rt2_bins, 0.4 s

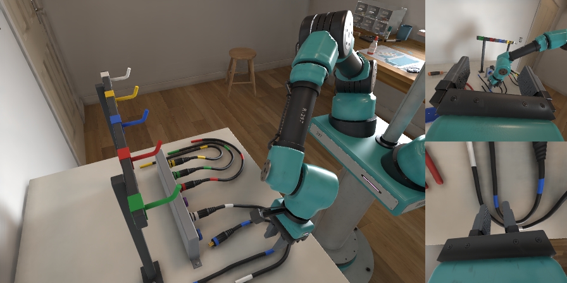R 603 227 62, 31 3 -95, 12 -99 1, 26. L 348 405 339, 85 -46 28, -47 -88 0, 94. Camera 864 480 665, -25 -72 -65, -94 33 1

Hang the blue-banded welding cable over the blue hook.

0 136 129 98 128 129 130 185 128 128 128 128 128 128 0
